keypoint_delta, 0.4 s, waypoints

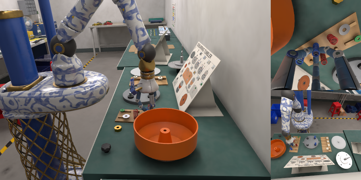R 34 442 790, 0 100 -1, -29 1 96, 18, tips 0 -18 147, 15 9 146, -14 8 147. Base. Camera 506, -2 40 91, 100 6 0

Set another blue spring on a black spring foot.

R499478500496500514505500487t500506497i493496496m508495496 B500500500
